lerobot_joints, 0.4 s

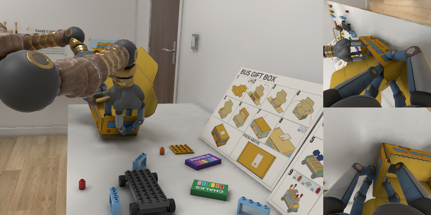R joints 62 54 -94 109 59 -78 -2, 653 -191 41, 18 29 -94, 65 68 34, 8, tips 0 -13 177, 16 4 173, 0 14 173, -11 -5 174. L joints 54 57 -93 111 81 -59 4, 621 -6 141, 8 -72 -69, -66 49 -57, 21, tips 0 48 176, -9 15 173, -21 7 173, -44 -3 174. Torso joints 322. Base. Camera 191 -1131 371, 53 82 -23, 84 -53 6
{"right_j1.pos": 62.5, "right_j2.pos": 54.3, "right_j3.pos": -93.9, "right_j4.pos": 109.0, "right_j5.pos": 59.2, "right_j6.pos": -78.3, "right_j7.pos": -1.9, "right_grip.pos": 4, "right_thumb_x.pos": 0.0, "right_thumb_y.pos": -13.4, "right_thumb_z.pos": 176.9, "right_index_x.pos": 15.5, "right_index_y.pos": 3.6, "right_index_z.pos": 173.0, "right_middle_x.pos": 0.5, "right_middle_y.pos": 13.7, "right_middle_z.pos": 173.3, "right_ring_x.pos": -11.5, "right_ring_y.pos": -5.5, "right_ring_z.pos": 174.3, "left_j1.pos": 53.5, "left_j2.pos": 57.1, "left_j3.pos": -92.7, "left_j4.pos": 111.3, "left_j5.pos": 81.3, "left_j6.pos": -58.7, "left_j7.pos": 4.2, "left_grip.pos": 11, "left_thumb_x.pos": 0.0, "left_thumb_y.pos": 48.4, "left_thumb_z.pos": 176.2, "left_index_x.pos": -8.7, "left_index_y.pos": 15.3, "left_index_z.pos": 173.4, "left_middle_x.pos": -20.6, "left_middle_y.pos": 7.3, "left_middle_z.pos": 173.3, "left_ring_x.pos": -43.5, "left_ring_y.pos": -2.9, "left_ring_z.pos": 174.2, "t1.pos": 322.0, "forward.pos": 0.0, "left.pos": 0.0, "turn_left.pos": 0.0}

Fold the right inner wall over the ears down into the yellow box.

{"right_j1.pos": 62.5, "right_j2.pos": 54.3, "right_j3.pos": -93.9, "right_j4.pos": 108.9, "right_j5.pos": 59.5, "right_j6.pos": -78.3, "right_j7.pos": -2.3, "right_grip.pos": 0, "right_thumb_x.pos": 1.0, "right_thumb_y.pos": 6.5, "right_thumb_z.pos": 163.9, "right_index_x.pos": 5.5, "right_index_y.pos": -13.3, "right_index_z.pos": 167.0, "right_middle_x.pos": -7.5, "right_middle_y.pos": -3.3, "right_middle_z.pos": 162.3, "right_ring_x.pos": 12.5, "right_ring_y.pos": 7.0, "right_ring_z.pos": 156.3, "left_j1.pos": 54.1, "left_j2.pos": 56.9, "left_j3.pos": -92.8, "left_j4.pos": 111.7, "left_j5.pos": 81.0, "left_j6.pos": -58.6, "left_j7.pos": 4.1, "left_grip.pos": 15, "left_thumb_x.pos": 0.0, "left_thumb_y.pos": 54.2, "left_thumb_z.pos": 176.7, "left_index_x.pos": 2.2, "left_index_y.pos": 12.3, "left_index_z.pos": 174.1, "left_middle_x.pos": -17.7, "left_middle_y.pos": -1.6, "left_middle_z.pos": 174.8, "left_ring_x.pos": -50.8, "left_ring_y.pos": -2.3, "left_ring_z.pos": 175.2, "t1.pos": 322.0, "forward.pos": 0.0, "left.pos": 0.1, "turn_left.pos": 0.0}
